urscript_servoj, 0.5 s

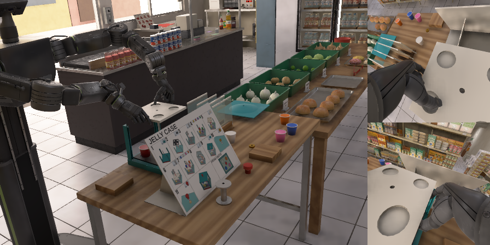R joints 80 5 -103 93 31 -71 129, 524 135 226, 14 43 -89, 96 -27 2, 40, tips 12 3 104, 13 76 105, 5 36 62, -8 34 55, -18 33 50. L joints 103 53 -120 90 89 -64 84, 548 291 247, -27 -39 -88, -65 -60 47, 42, tips 13 -2 105, 13 -77 105, 5 -37 62, -8 -34 55, -18 -33 50. Torso joints 849. Base. Camera 1222 -1083 763, -36 86 -37, 93 36 -8
servoj([1.3878, 0.0918, -1.7891, 1.6278, 0.5409, -1.2423, 2.2477]) # right
rq_move(127) # right
set_thumb([0.012, 0.003, 0.104]) # right
set_index([0.013, 0.076, 0.105]) # right
set_middle([0.005, 0.036, 0.062]) # right
set_ring([-0.008, 0.034, 0.055]) # right
set_little([-0.018, 0.033, 0.050]) # right
servoj([1.7962, 0.9189, -2.0908, 1.5731, 1.5544, -1.1190, 1.4576]) # left
rq_move(123) # left
set_thumb([0.013, -0.002, 0.105]) # left
set_index([0.013, -0.077, 0.105]) # left
set_middle([0.005, -0.037, 0.062]) # left
set_ring([-0.008, -0.034, 0.055]) # left
set_little([-0.018, -0.033, 0.050]) # left
set_torso([0.849])
set_base([0.000, 0.000, 0.0000])

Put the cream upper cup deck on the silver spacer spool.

servoj([1.2896, 0.0528, -1.8557, 1.5085, 0.4513, -1.1523, 2.2772]) # right
rq_move(132) # right
set_thumb([0.016, 0.004, 0.104]) # right
set_index([0.015, 0.075, 0.106]) # right
set_little([-0.017, 0.032, 0.050]) # right
servoj([1.6695, 0.8729, -2.1104, 1.5089, 1.5126, -1.0026, 1.4669]) # left
rq_move(170) # left
set_thumb([0.013, -0.003, 0.104]) # left
set_index([0.015, -0.066, 0.105]) # left
set_middle([0.005, -0.036, 0.063]) # left
set_ring([-0.009, -0.034, 0.055]) # left
set_little([-0.017, -0.033, 0.050]) # left
set_base([0.000, 0.000, 0.0004])
